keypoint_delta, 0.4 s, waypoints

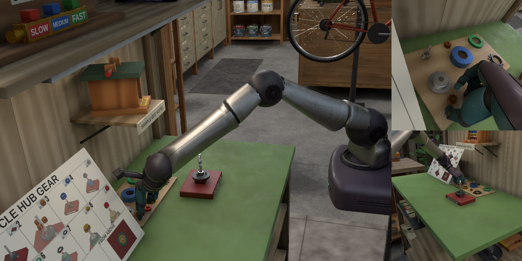R -220 746 1113, -23 97 -5, -22 0 98, 21, tips 15 23 124, 15 73 126, 6 44 74, -10 40 66, -21 39 60. Base. Camera 770, -3 40 91, 100 7 0

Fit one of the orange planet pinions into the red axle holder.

R500501499498500508501500493t500505501i500493500m500500500r500501500l500500500 B500500500
